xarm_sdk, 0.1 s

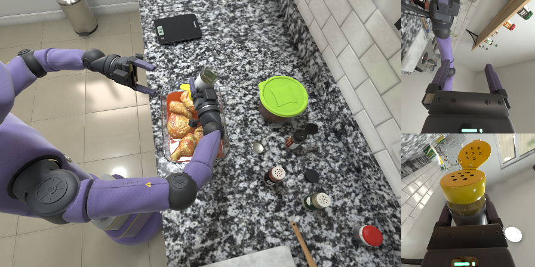R 508 -187 229, 68 73 0, -68 63 37, 53. L 377 -111 328, 21 -98 0, 33 7 94, 68. Camera 141 -431 828, 34 22 -92, 57 -82 1
right.set_servo_cartesian([507.8, -187.5, 229.4, 90.4, 68.3, 137.4])
right.set_gripper_position(666)
left.set_servo_cartesian([377.1, -110.9, 328.4, 89.8, 19.8, 11.8])
left.set_gripper_position(850)

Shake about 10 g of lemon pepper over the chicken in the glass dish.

right.set_servo_cartesian([502.6, -195.9, 219.8, 89.9, 68.2, 136.8])
right.set_gripper_position(546)
left.set_servo_cartesian([378.5, -111.1, 327.7, 89.9, 20.0, 11.9])
